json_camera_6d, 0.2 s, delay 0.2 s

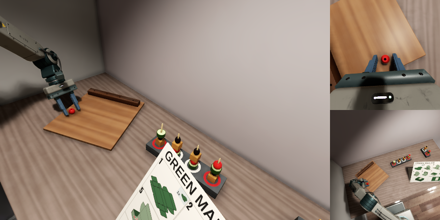R -402 -1 800, 32 90 30, -63 44 -64, 43. Base. Camera 547, 8 -79 -61
{"arm": {"position": [-0.402, -0.001, 0.800], "rotation": [0.710, -0.021, -0.704, -0.626, 0.439, -0.645], "gripper": 0.043}, "base": [0.000, 0.000, 0.000]}

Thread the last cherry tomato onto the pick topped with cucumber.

{"arm": {"position": [-0.402, -0.001, 0.801], "rotation": [0.711, -0.020, -0.703, -0.626, 0.439, -0.645], "gripper": 0.020}, "base": [0.000, 0.000, 0.000]}
